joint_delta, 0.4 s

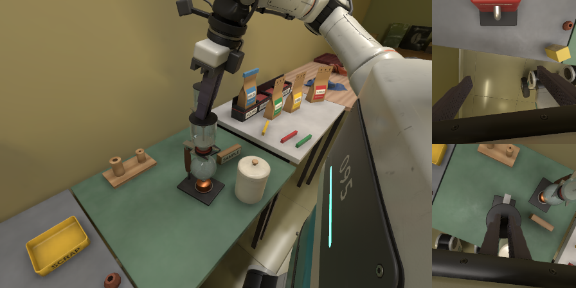R joints 125 56 -98 122 -76 92 -113, 407 -224 289, 25 -1 -97, -2 -100 1, 15. L joints 129 70 -113 112 -73 98 -139, 387 346 245, 0 0 -100, 0 -100 0, 128. Torso joints 216. Base. Camera 203 157 523, 32 -73 -61, -90 -43 4

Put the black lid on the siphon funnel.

R500500500499501501500519 B500500500
